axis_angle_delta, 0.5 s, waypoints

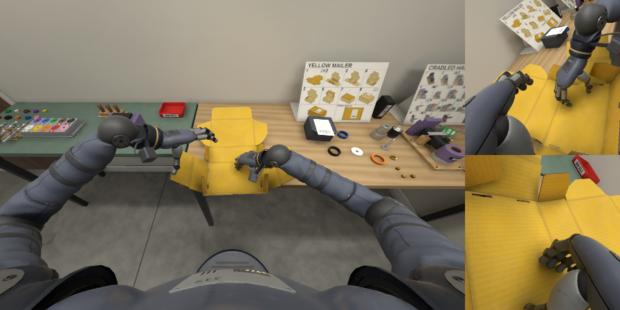R 477 -55 877, 0 0 -100, 68 74 0, 59, tips 14 11 124, 21 84 125, 4 84 125, -13 86 121, -28 88 109. L 430 119 1046, -2 -26 -96, -67 72 -18, 96, tips 15 36 106, 21 -130 107, 4 -130 108, -12 -131 104, -31 -125 83. Base. Head 0 52. Camera 123 1 1454, 62 0 -79, 0 -100 0

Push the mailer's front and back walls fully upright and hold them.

right position: -0.1 -0.3 -1.2; rotation: 0.51 0.54 -0.67 0.1; gripper: 6.0; thumb: 0.0 -0.1 0.0; index: 0.0 0.0 0.1; middle: 0.0 0.0 0.0; ring: 0.0 -0.1 0.0; little: 0.0 0.0 0.0
left position: 5.6 -0.7 -2.4; rotation: -0.32 0.60 0.74 36.5; thumb: 0.0 0.0 0.0; index: 0.0 0.0 0.0; middle: 0.0 0.0 0.0; ring: 0.0 0.0 0.0; little: 0.0 0.0 0.0
base: 0.0 0.0 0.0
